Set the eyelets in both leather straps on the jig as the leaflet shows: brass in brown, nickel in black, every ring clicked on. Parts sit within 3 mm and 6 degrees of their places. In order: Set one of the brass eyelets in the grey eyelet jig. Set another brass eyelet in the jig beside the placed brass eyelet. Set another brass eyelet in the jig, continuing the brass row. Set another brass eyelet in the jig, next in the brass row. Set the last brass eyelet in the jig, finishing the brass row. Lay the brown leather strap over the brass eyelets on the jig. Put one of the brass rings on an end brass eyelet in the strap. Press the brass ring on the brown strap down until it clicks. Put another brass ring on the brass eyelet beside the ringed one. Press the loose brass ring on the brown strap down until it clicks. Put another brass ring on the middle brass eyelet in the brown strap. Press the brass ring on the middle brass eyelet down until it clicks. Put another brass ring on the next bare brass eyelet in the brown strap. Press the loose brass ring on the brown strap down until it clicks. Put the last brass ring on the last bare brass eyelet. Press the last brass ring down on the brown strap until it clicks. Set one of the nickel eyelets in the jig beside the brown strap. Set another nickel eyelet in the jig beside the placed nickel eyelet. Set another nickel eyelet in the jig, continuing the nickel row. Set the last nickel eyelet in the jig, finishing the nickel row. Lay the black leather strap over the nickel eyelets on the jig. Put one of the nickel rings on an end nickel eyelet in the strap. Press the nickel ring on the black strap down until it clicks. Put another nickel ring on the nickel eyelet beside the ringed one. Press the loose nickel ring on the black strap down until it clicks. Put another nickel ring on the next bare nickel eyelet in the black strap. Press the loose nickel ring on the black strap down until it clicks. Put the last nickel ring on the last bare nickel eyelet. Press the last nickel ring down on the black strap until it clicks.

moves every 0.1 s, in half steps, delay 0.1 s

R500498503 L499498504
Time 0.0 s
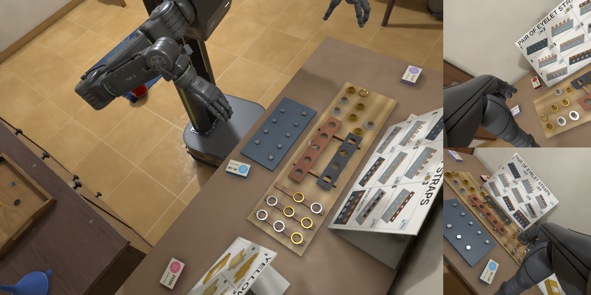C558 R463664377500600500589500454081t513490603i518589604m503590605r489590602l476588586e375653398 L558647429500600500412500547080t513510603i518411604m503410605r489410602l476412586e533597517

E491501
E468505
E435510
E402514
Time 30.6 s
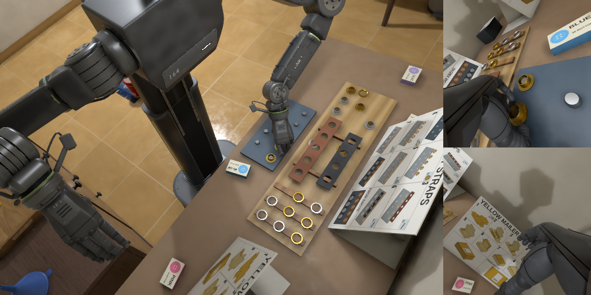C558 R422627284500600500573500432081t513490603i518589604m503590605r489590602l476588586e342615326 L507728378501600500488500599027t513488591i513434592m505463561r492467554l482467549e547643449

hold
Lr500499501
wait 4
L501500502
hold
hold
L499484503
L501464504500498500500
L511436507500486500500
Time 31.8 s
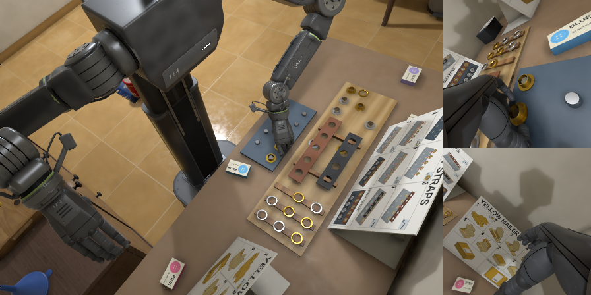C558 R422627284500600500573500432081t513490603i518589604m503590605r489590602l476588586e342615326 L508728378501600500488500599027t513488591i513434592m505463562r492466555l482467550e547643450

L529418515500470500500
L566422533500454500500e512450560
L603438551500442500500e508442578
L632460565498436501500e498442591
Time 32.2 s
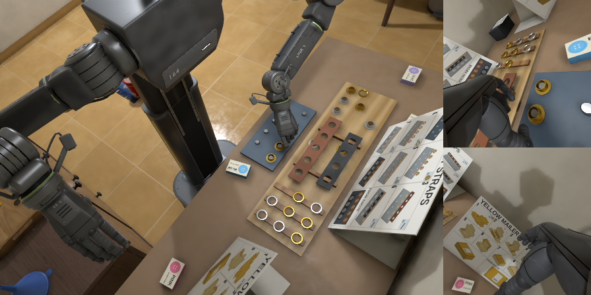C558 R422627284500600500573500432081t513490603i518589604m503590605r489590602l476588586e342615326 L512716380501600500475500597027t513488591i513434592m505463562r492466555l482467550e549638455

L647480571498432501500e492448586
L652492573500432500500e488454575
L652500575500432500500e487462561
L652502575500432500500e488466547
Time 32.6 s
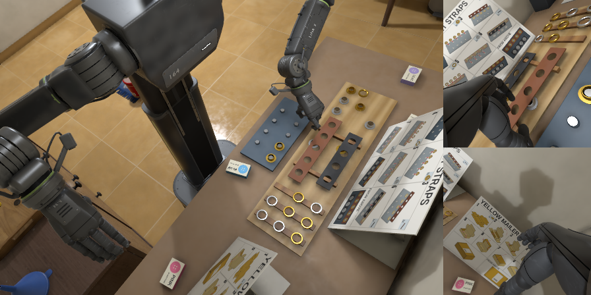C558 R422627284500600500573500432081t513490603i518589604m503590605r489590602l476588586e342615326 L535711391500600500441500581027t513488591i513434592m505463562r492466555l482467550e548629469

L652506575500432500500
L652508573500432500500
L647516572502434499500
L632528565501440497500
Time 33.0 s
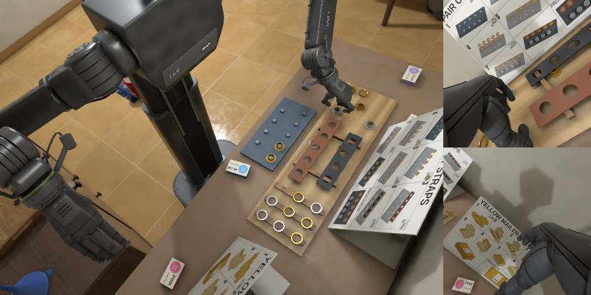C558 R422627284500600500573500432081t513490603i518589604m503590605r489590602l476588586e342615326 L560712402499600500415499553027t513488591i513434592m505463562r492466555l482467550e547624476

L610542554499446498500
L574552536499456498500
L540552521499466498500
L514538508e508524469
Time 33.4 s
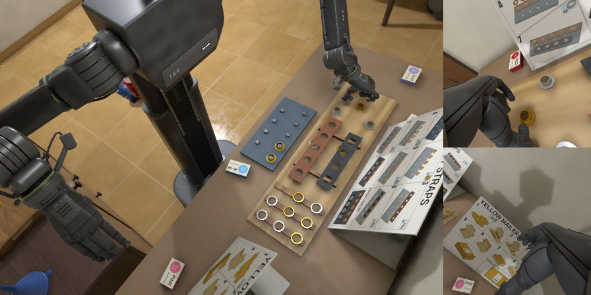C558 R422627284500600500573500432081t513490603i518589604m503590605r489590602l476588586e342615326 L578717411499600499403499526027t513488591i513434592m505463562r492466555l482467550e547625475

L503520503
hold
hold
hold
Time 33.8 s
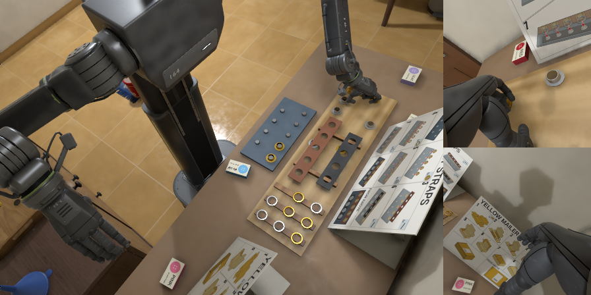C558 R422627284500600500573500432081t513490603i518589604m503590605r489590602l476588586e342615326 L582723412500600499401500515027t513488591i513434592m505463562r492466555l482467550e548628471

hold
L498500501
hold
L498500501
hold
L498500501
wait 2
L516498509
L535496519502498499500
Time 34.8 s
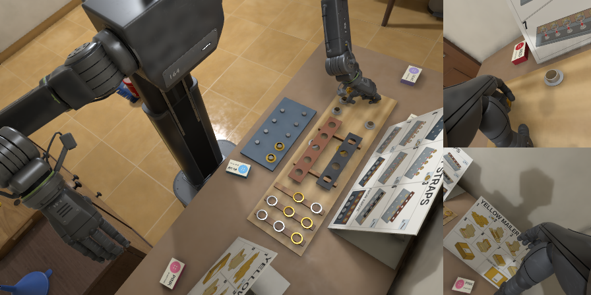C558 R422627284500600500573500432081t513490603i518589604m503590605r489590602l476588586e342615326 L582723412500600499401500515027t513488591i513434592m505463562r492466555l482467550e548628471

L554494529
L560496535
L557496532
L547498527
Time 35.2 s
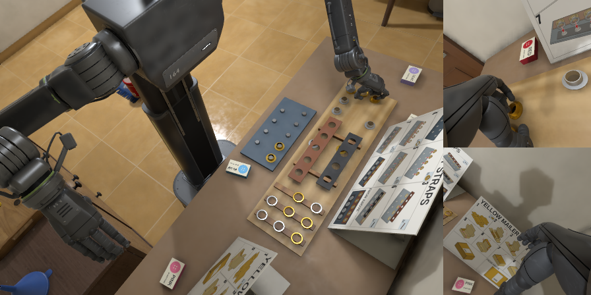C558 R422627284500600500573500432081t513490603i518589604m503590605r489590602l476588586e342615326 L590723417500600500401500514027t513488591i513434592m505463562r492466555l482467550e548627472

L530498516
L516498509
hold
L501498502
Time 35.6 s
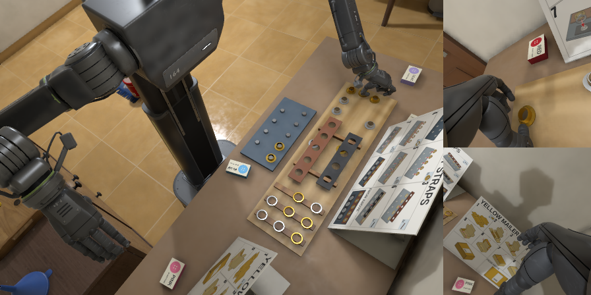C558 R422627284500600500573500432081t513490603i518589604m503590605r489590602l476588586e342615326 L595723419500600500401500514027t513488591i513434592m505463562r492466555l482467550e548627472

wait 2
L499516503
L499534503t501497500i500503500
L499540503t501495500i500505500
L499536503
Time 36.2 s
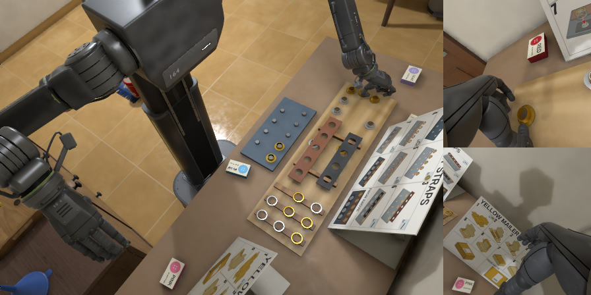C558 R422627284500600500573500432081t513490603i518589604m503590605r489590602l476588586e342615326 L595725419500600500401500514026t513488591i513434592m505463562r492466555l482467550e548628471

Li501505500
L498510501i501505500
Li501505500
Lt500498499i500505500
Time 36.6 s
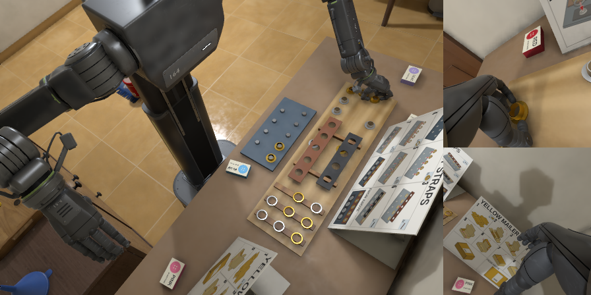C558 R422627284500600500573500432081t513490603i518589604m503590605r489590602l476588586e342615326 L596729419500600500401500514019t514483591i514439591m505463562r492466555l482467550e548631469

L498500501t500500499i500501500
Lt500497499i500503499m500500499
Lt500496499i500504499m500500497r499500498l500499498
L497498503i501505499
